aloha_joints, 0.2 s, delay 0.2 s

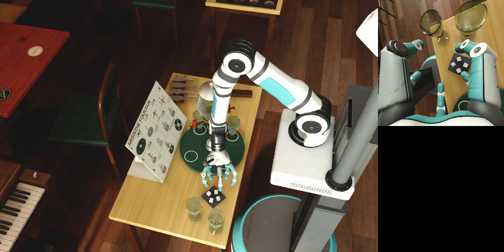R joints 1 46 129 65 37 8, 372 132 171, -18 54 -82, 24 -78 -57, 104, tips 0 -65 147, 54 -17 147, 34 46 147, -34 46 147, -55 -18 147. Torso joints 853. Base. Camera 204 952 1609, 21 -59 -78, -96 -27 -5
[0.018, 0.802, 2.252, 1.129, 0.641, 0.148, 0.66, 0.000, -0.065, 0.147, 0.054, -0.017, 0.147, 0.034, 0.046, 0.147, -0.034, 0.046, 0.147, -0.055, -0.018, 0.147, 0.853, 0.000, 0.000, 0.000]

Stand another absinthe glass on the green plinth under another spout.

[-0.056, 1.027, 1.747, 0.781, 0.993, 0.365, 0.65, 0.000, -0.065, 0.147, 0.054, -0.017, 0.147, 0.034, 0.047, 0.146, -0.034, 0.046, 0.146, -0.055, -0.018, 0.147, 0.853, 0.000, 0.000, 0.000]
